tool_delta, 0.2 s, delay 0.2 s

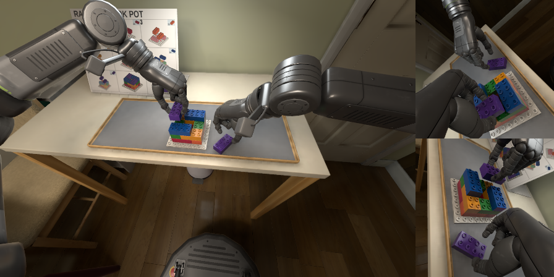R 49 329 264, 0 100 0, -72 0 69, 24, tips 15 20 124, 15 74 125, 6 43 74, -10 40 66, -21 40 59. L -100 282 321, 0 100 1, -99 0 14, 16, tips 15 -25 124, 15 -66 125, 7 -45 63, -10 -42 56, -22 -42 51. Base. Head 6 39. Camera 1201, -2 79 61, 100 3 0

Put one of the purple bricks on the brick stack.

R500500519500500500499t500499500i500501500m500500500r500500500l500500499 L499499516499497502485t502485496i502515496m500500500r500500500l501501501 B500500500 E500500
